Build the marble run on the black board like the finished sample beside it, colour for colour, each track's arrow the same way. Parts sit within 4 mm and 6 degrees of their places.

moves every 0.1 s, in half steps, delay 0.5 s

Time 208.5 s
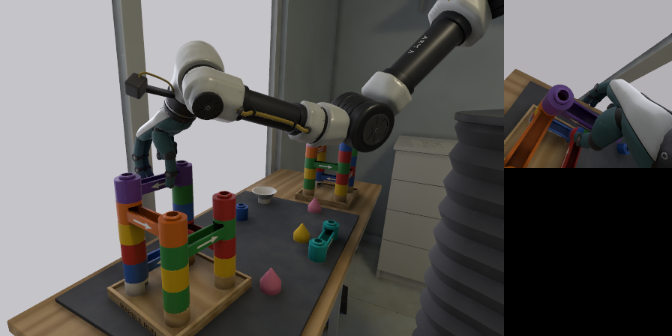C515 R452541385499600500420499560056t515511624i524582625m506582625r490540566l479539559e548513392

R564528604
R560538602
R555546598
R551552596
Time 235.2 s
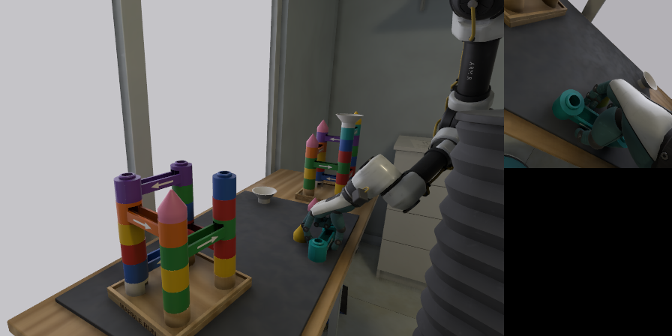C515 R543593419500600500412500548045t515517624i524576625m507577625r490540566l478539560e633518440

Rt501507498i499498499m499498499r500500499l501500499
Rt502519495i499492498m499493497r500500497l501500497
Rt503531490i498484496m499485495
Rr500500497l501500497
Rt502528490i498484496m500485495r500500497l501500497
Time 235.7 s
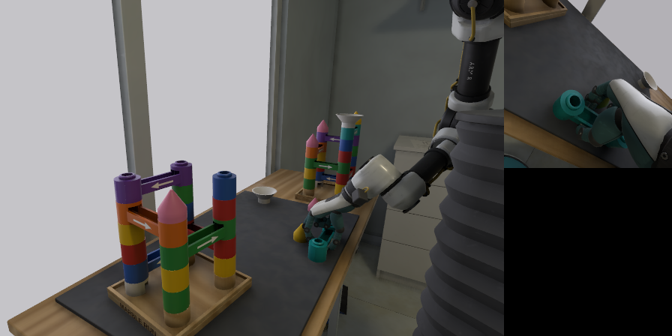C515 R543593419500600500412500548029t515525624i524569625m507569625r490540566l478539560e633518440

R499488498t502527490m500486495
R499470498t502526490i499486496m499487495r500500497l500500498
R496446493500498500500t502524492i499488497m499489496r500500497l500500498
R486424486500492500500t502522493i499489497m499490496l500500498
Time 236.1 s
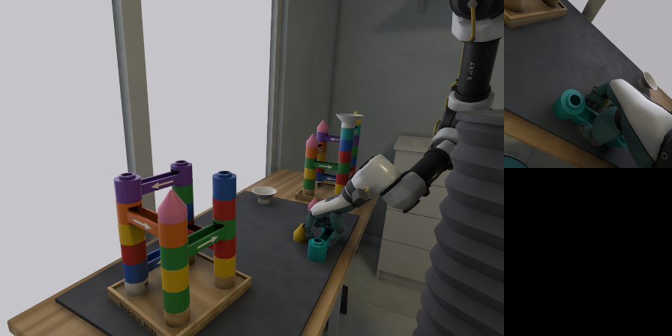C515 R543593419500600500412500548026t516528624i524569625m506569625r490540564l479539558e633518440

R472408475500484500500t502520494i498490497m500491497r500501497l500501498
R457400464502476499500t502518494i498491497
R445402453502472499500t501517495m500492497l500501499
R437406448500468500500t501516495i499491498r500501499l500501499
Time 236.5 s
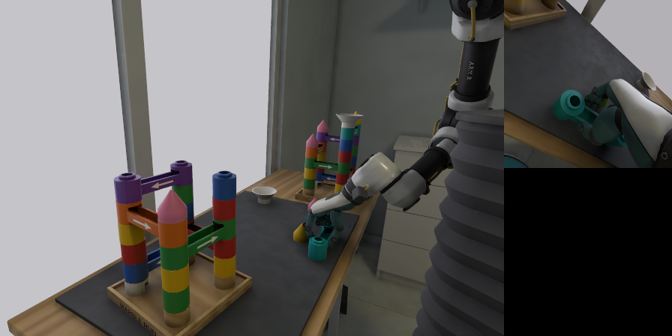C515 R543591419500600499412500548025t515528624i524568625m507568625r490540561l479539555e634518441

R433410446500464500500t501519495i499490498m500491497
R433412446500462500500t502520494r499501499l500501499
R430416445500460500500i499489497r499501499
R426418446500458500500
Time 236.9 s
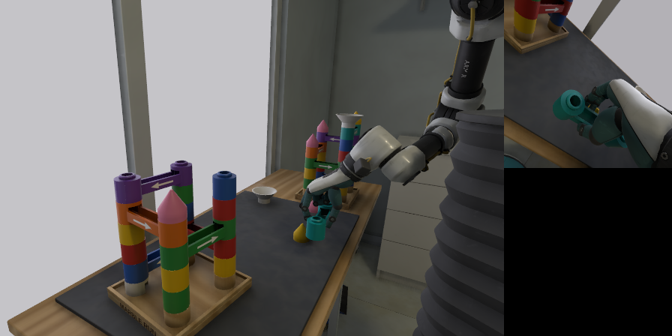C515 R538575415500600499408500539026t515527624i523568625m506568625r490541557l479540552e630516446

R423422445500458500500
R420422445500458500500
R420426448500456500500t501519495i499491498m499491497r500501500
R416428450501454502500
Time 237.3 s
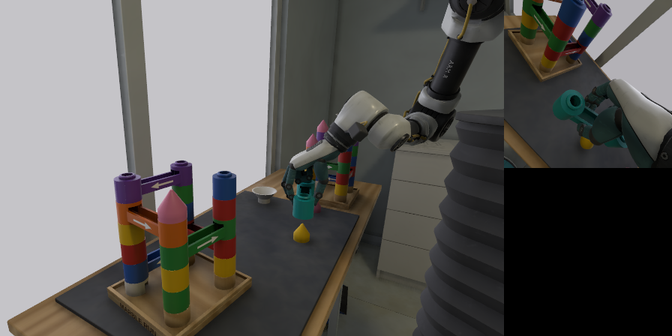C515 R526557405500600499401500517026t515527624i523568625m507568625r490542556l478541551e613517451

R414434454500452500500
R411440456498452501500
R405444462498450501500t502517495m500492497
R402452469500450500500
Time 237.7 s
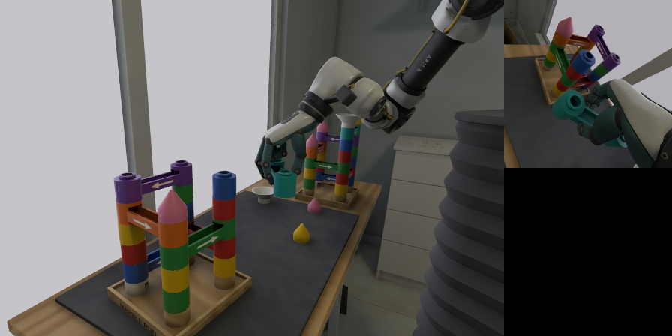C515 R511542395500600500401500488026t515527624i524568625m507568625r490542556l478542551e588512456

R403462480500450500500t502516495
R406476492498452501500t501516495
R420486502499458503500
R442494507499470503500
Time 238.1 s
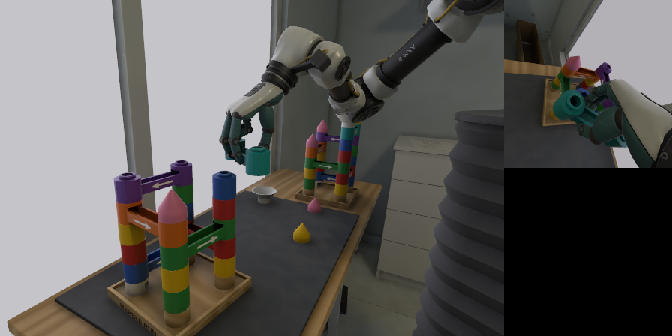C515 R494529387501600500410501457026t515527624i524568625m506568625r490543556l478542551e568506453

R469496504499482503500t502518495
R489496502
hold
hold
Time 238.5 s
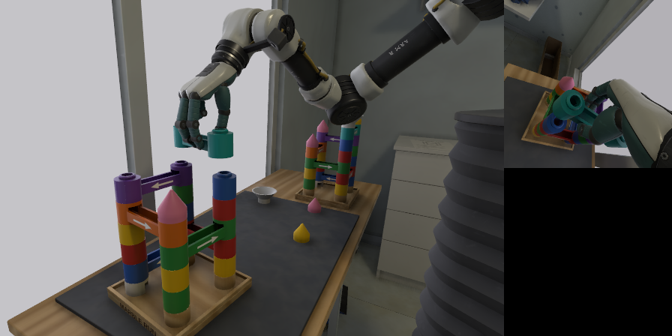C515 R474522383501600500429501429026t515527624i524568625m507568625r490543556l478542551e552505439

hold
hold
hold
R503496501
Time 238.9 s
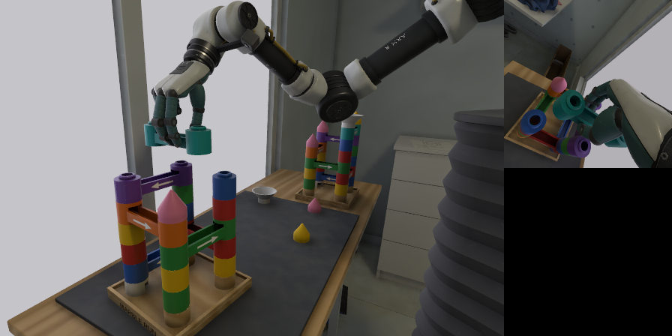C515 R466522384500600499441500419026t515527624i524568625m507568625r490543556l478542551e546503433

R506496501
R506496501
hold
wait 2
R527508504
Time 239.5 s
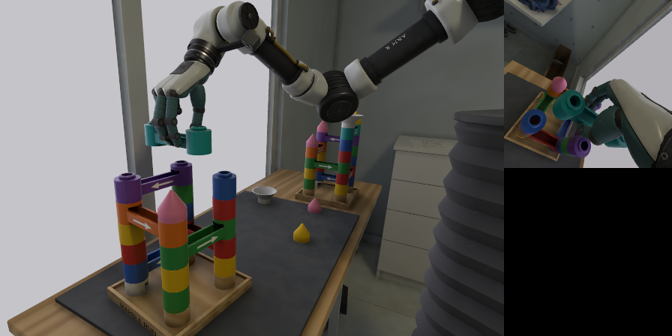C515 R466522384500600500441500419026t515527624i524568625m507568625r490543556l478542551e547503434

R552520506
R562530507
R551530505
R530528502
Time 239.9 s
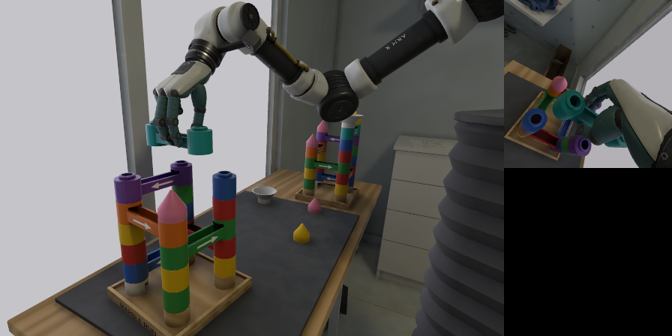C515 R466522384500600500441500419026t515527624i524568625m507568625r490543556l478542551e547503434

R512522499
R501516497
R499512498
R501508497
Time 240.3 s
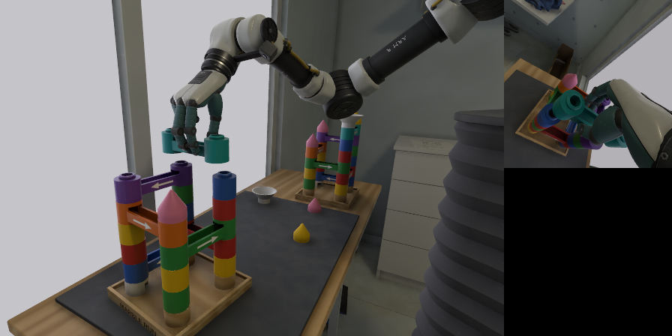C515 R475526385500600500441500420026t515527624i524568625m507568625r490543556l478542551e553502443

R502506499
hold
hold
hold
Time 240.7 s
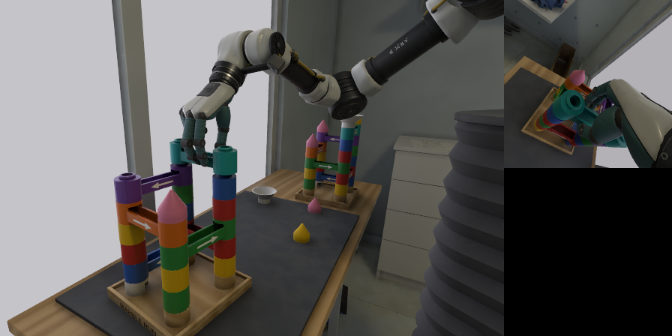C515 R477531386500600500441500420026t515527624i524568625m507568625r490543556l478542551e556503446

Rt501509498i499495499m500496499
Rt500501500i500499500m500499500
Rt500498500i500502500m500502500
Rt500496500i500504500m500504500
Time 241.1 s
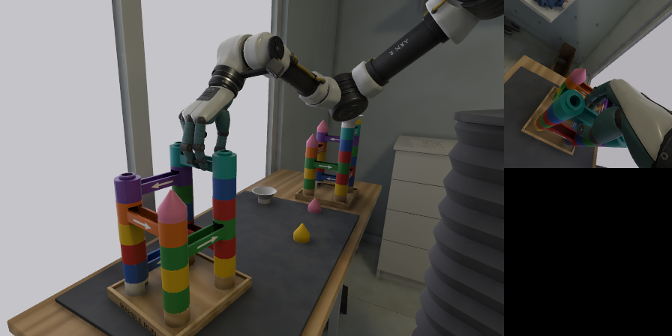C515 R477533386500600500441500419027t515526624i524568626m507568625r490543556l478542551e557504446

Rt500489500i500511500m500511500r500499502l500499501
Rt500485500i500513500m500513500r500500504l501497503
Rt500489500m500509500r500499503l501498505
Rt500495500i500504500r500498506
Rl500500502
Rr500500503l500501503
Rr500500502
Rr500500502l500500503
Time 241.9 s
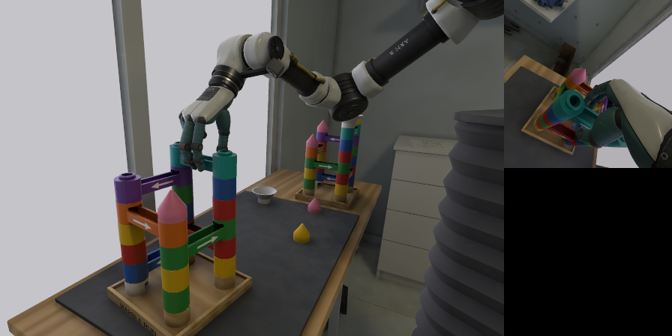C515 R477533386500600500441500420047t515516624i524578626m507579625r490542558l478540552e557504446

hold
Rr500500501
R502486499r500500501l501500501
R502468499
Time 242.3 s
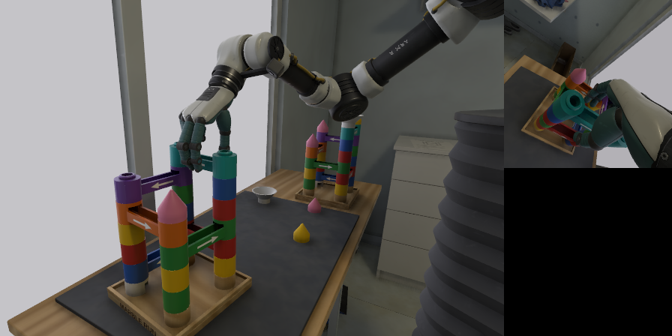C515 R477533386500600500441500420056t515511624i524582626m507582625r490540563l478539556e557504446

R500442500500504500500
R499418503500508500500
R495412511500520500500
R490428525500538500500
R488458537500554500500
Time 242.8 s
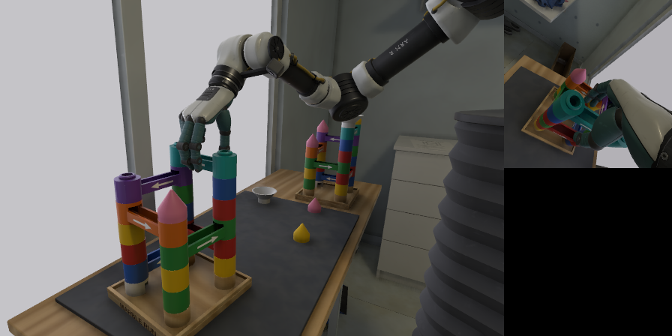C515 R477532386500600500441500420056t515511624i524582626m507582625r490540566l478539559e556504446

R492482542500562500500
R497500543500564500500
R503512544501564502500
R507522543501562502500
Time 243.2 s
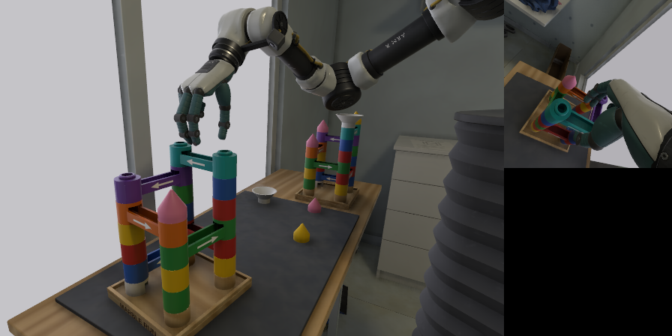C515 R476519387500600500436500423056t515511624i524582626m507582625r490540566l479539560e553496450

R513532544500562500500
R518540548500564500500
R524546551502564499500
R531552554502562499500
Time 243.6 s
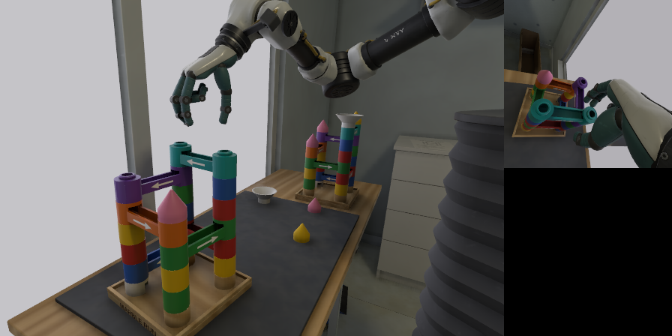C515 R474514395500600499411500454056t515511624i524582626m507582625r490540566l479539560e555489457

R536558555500560500500
R543564558500560500500
R549568559500558500500
R554572560502556499500
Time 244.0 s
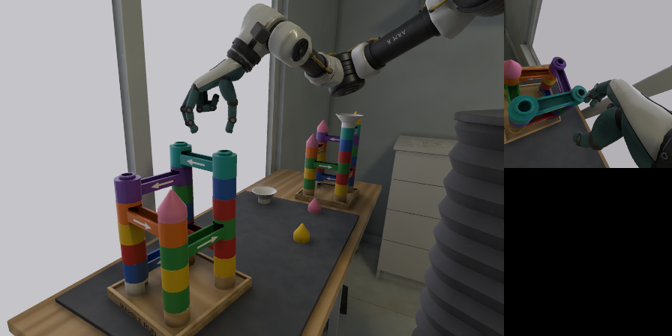C515 R476520405499600500400499496056t515511624i524582626m507582625r490540566l479539560e559490460

R558574562502554499500
R562574562500550500500
R565574565500546500500
R567574566500544500500
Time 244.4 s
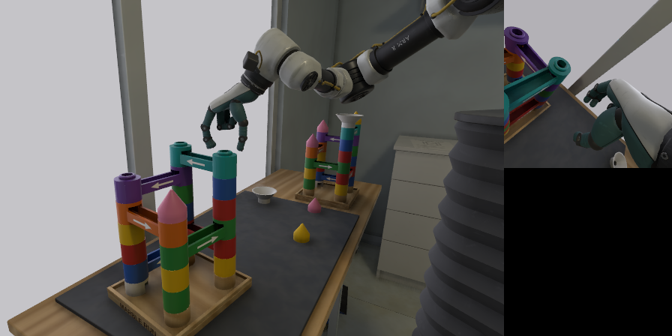C515 R483532416499600500407499537056t515511624i524582626m507582625r490540566l479539560e566494462

R569574565501540497500
R572572562499538498500
R572572562500536500500
R570568562500532500500
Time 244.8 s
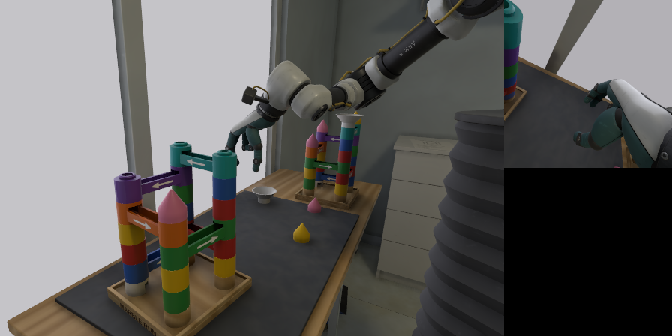C515 R494547429499600500427499569056t515511624i524582626m507582625r490540566l479539560e575497464

R569566560502530499500
R557552551502522499500
R543538536500516500500
R525518520500508500500
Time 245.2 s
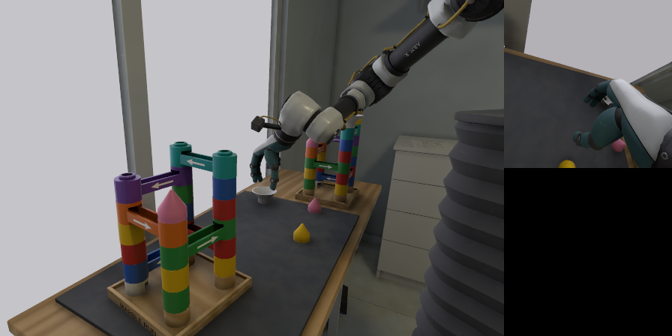C515 R508562442500600500449500586056t515511624i524582626m507582625r490540566l479539560e583494469

hold
hold
hold
hold
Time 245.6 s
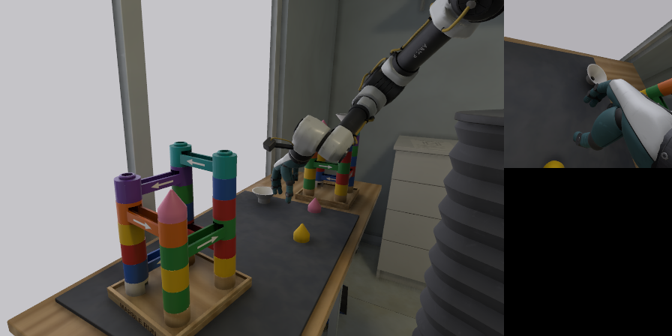C515 R522576455500600500468500595056t515511624i524582626m507582625r490540566l479539560e592495471

hold
R498498497
R497498495
hold
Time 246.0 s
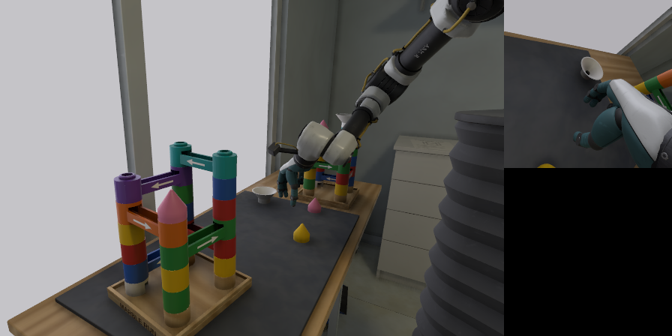C515 R525578457500600500471500596056t515511624i524582626m507582625r490540566l479539560e594494472

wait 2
B500500495
B501500482
B501499463
B501499447
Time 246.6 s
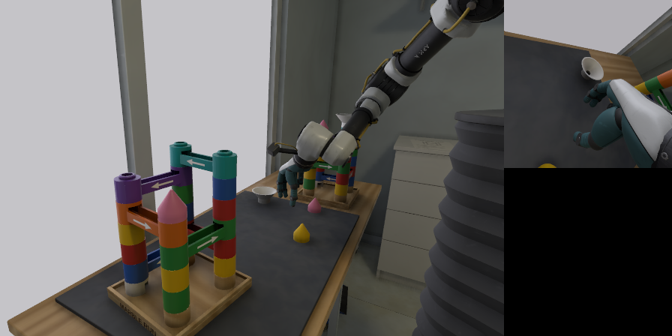C515 R524578457500600500471500596056t515511624i524582626m507582625r490540566l479539560e594495471

B501499438
B501499437
B501499444
B501499459
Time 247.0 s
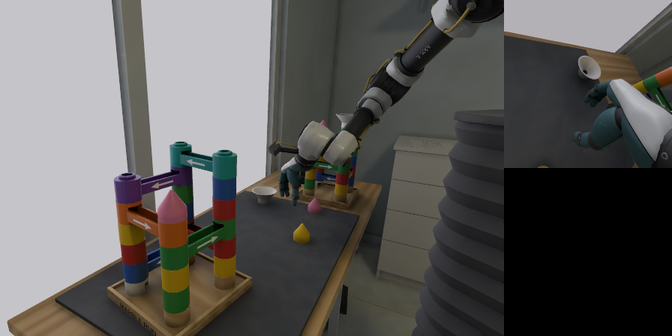C515 R527578460500600500474500597056t515511624i524582626m507582625r490540566l479539560e596495472

B501500477
hold
hold
hold
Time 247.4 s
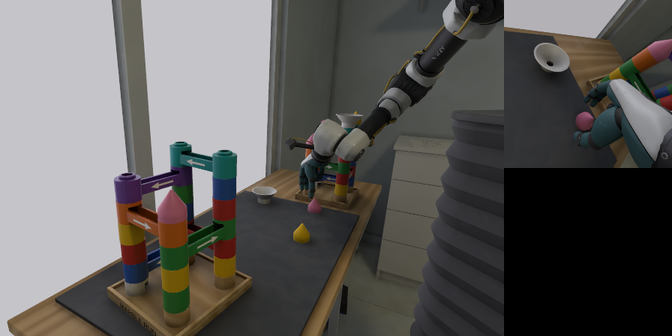C515 R545578476500600500491500600056t515511624i524582626m507582625r490540566l479539560e613495476

hold
R500518500
R500540500
R501554497
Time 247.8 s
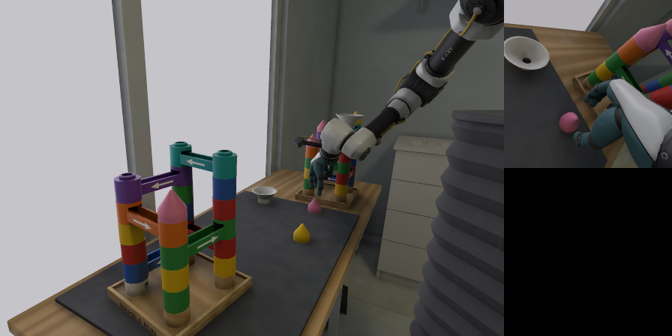C515 R551578481500600500497500600056t515511624i524582626m507582625r490540566l479539560e622495477

R499552496
R498546497
R499538498
R499526498
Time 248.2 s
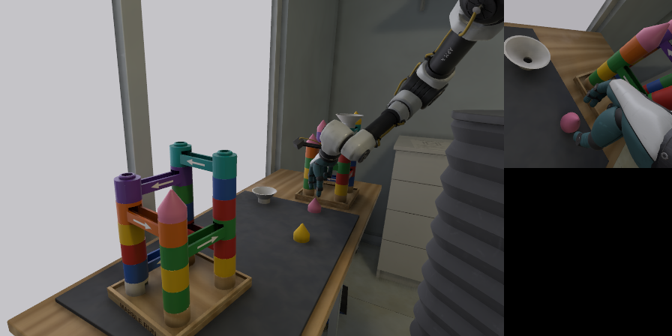C515 R551581481500600500497500600056t515511624i524582626m507582625r490540566l479539560e622497475

R499516498
R499506498
hold
hold
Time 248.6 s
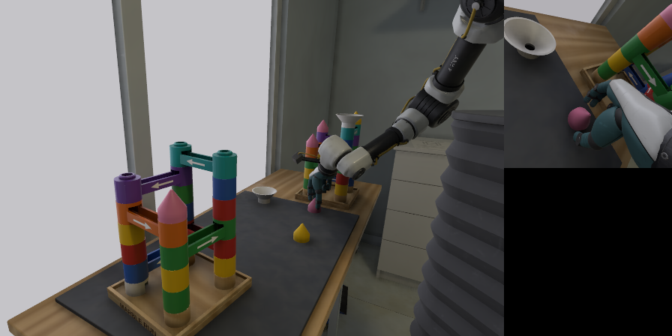C515 R551591481500600500497500600056t515511624i524582626m507582625r490540566l479539560e625509465

Rt500506500i500494500m500494500
Rt500512500i500488500m500488500
Rt500504500i500496500m500495500
Rt500509499i500496499m500496499r500500499l500500499
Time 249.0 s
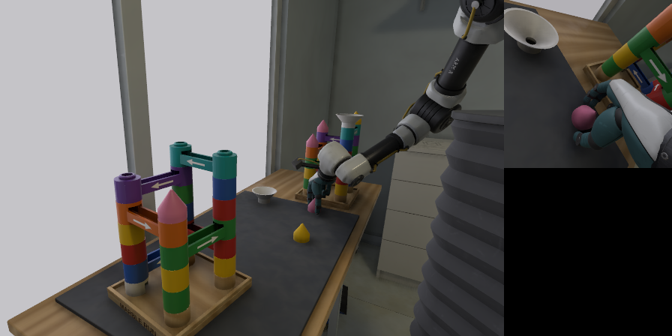C515 R551595481500600500497500600056t515511624i524582626m507582625r490540566l479539560e625512461

Rt501519496i499492498m499492497r500500497l500500497
Rt502530491i498485496m499486495
R501494497t503529491i498485497m499485495r500500497l501500497
R499478498i499484496m500484495r500500497l501501498
R498458497t503527492i499485497m500485496l501501498
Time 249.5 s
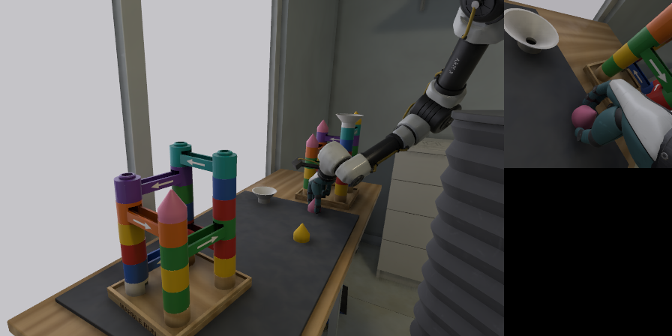C515 R551595481500600500497500600042t515518625i524575626m507575625r490540566l479539560e625512461

R486434490500494500500t502525493i499486497m500486496r500500497l500500498
R471418478500490500500t502523494i498487498m500487497l500500498
R450408464500482500500t501520495i498489498m500489497r500501497l500500498
R435406452500478500500t501518495i499490498m500490497r500501497l500501498
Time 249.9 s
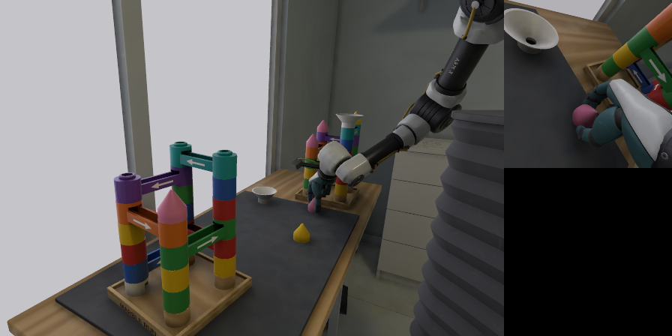C515 R551594481500600500497500600036t515522624i523574625m506574625r490540563l479539556e625512461

R425410444500474500500t501516496i499491498m500492497l500501498
R420412440502472499500t501515497i499492499m500492498r500501498
R420418440501472497500l500501499
R419420439500472500500t501518496i499492498m499491497r499501499
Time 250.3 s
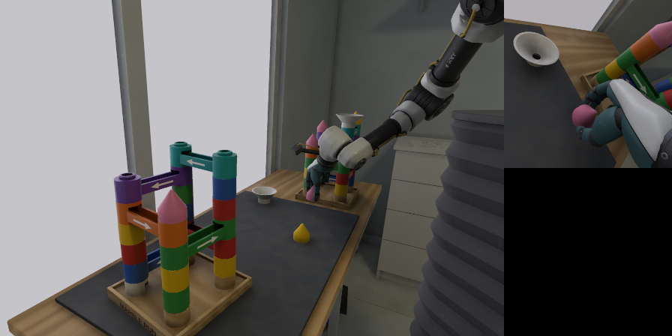C515 R547581479499600500492500600036t515522624i524573625m506573625r490540560l479540554e624504469

R418422437500472500500r499501499
R418426434500470500500
R414426432500470500500
R416430431500470500500t502519496i499491499m500491498r500501500
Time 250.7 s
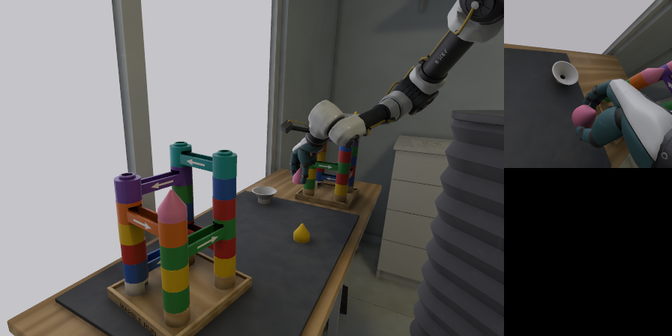C515 R533564468500600501475499597037t515521624i524573625m507573625r490542557l478541552e615501473

R415432429500470500500t502520495i499491498
R414436428500468500500
R415438426501468502500
R414438425501468502500
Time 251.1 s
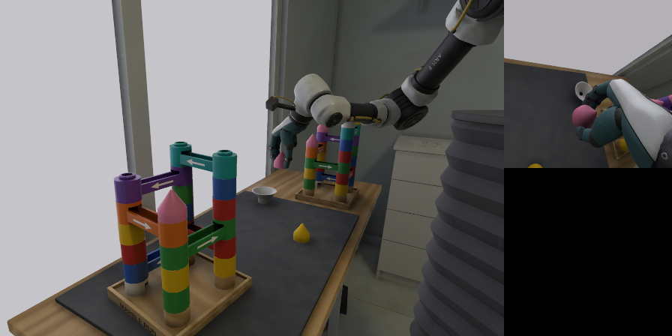C515 R517549456500600500456500590037t515521624i524573625m506573625r490542556l478542551e604511464

R415442422501468502500
R417446421500468500500
R419452417500468500500
R418456415500468500500
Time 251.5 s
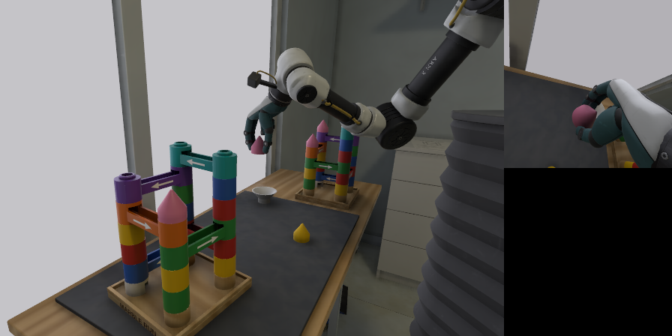C515 R500536442500600500438500579037t515521624i524573625m506573625r490543556l478542551e588521444

R419462410499468503500
R420468409499468503500
R423476405499468503500
R424484404500470500500
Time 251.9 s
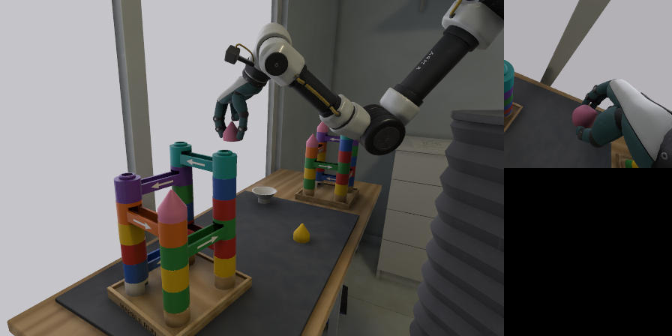C515 R482525427500600500423500563037t515521624i524573625m506573625r490543556l478542551e570521423

R426494398500470500500
R432502397499472503500
R438514399499474503500
R449520409499476503500
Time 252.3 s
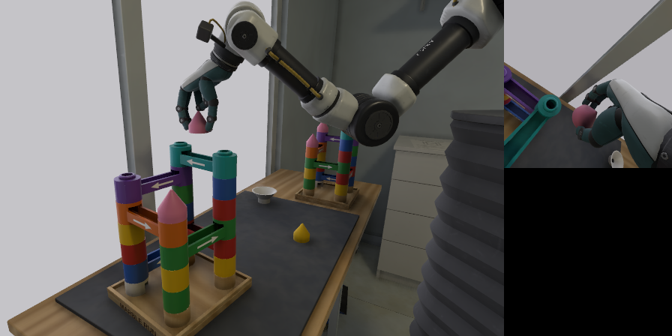C515 R466519410500600500411500545037t515521624i524573625m506573625r490543556l478542551e557513406

R464520431498482501500
R477516455498490501500
R490508478498496501500
hold
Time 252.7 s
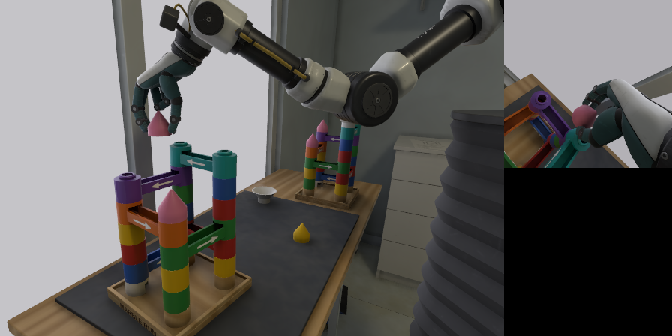C515 R451518390500600500403500526037t515521624i524573625m506573625r490543556l478542551e548502392

hold
hold
hold
hold
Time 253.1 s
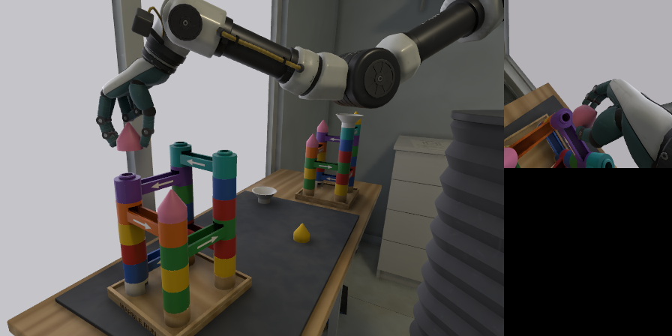C515 R443522377500600500401500515037t515521624i524573625m506573625r490543556l478542551e545494385

R506496501
hold
R507496500
hold
hold
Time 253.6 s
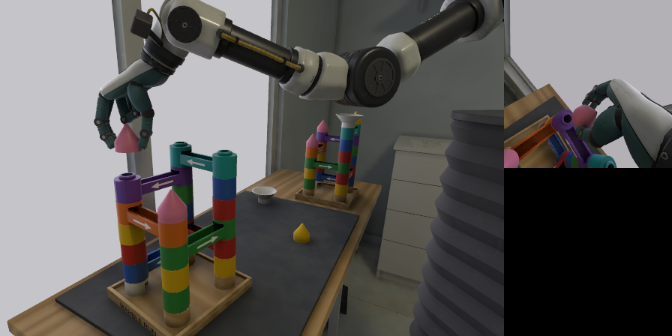C515 R443523377500600500401500515037t515521624i524573625m506573625r490543556l478542551e544494384

hold
R501508490
R500522481
R501534476498500501500
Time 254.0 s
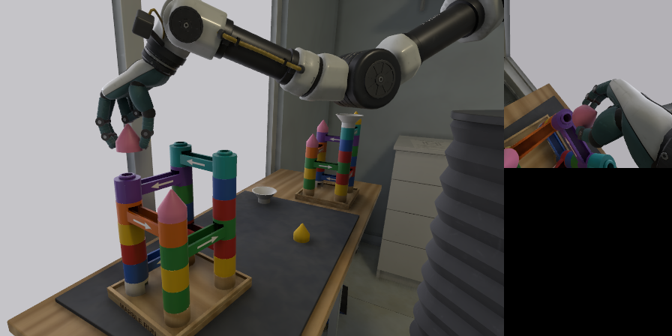C515 R444523377500600500401500515037t515521624i524573625m506573625r490543556l478542551e545495384

R501532480
R501528487
R502520496
R503514501
R503510501
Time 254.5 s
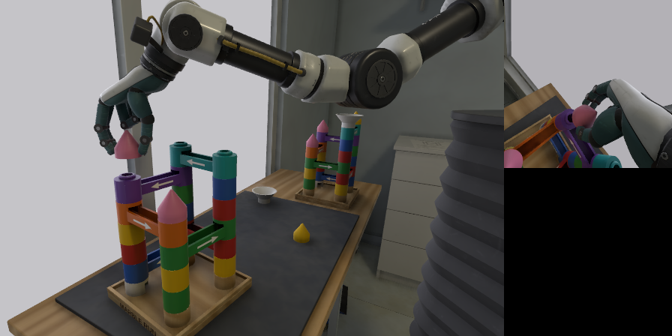C515 R443526375500600500401500515037t515521624i524573625m506573625r490543556l478542551e545495384

R502508499
R503506498
hold
hold
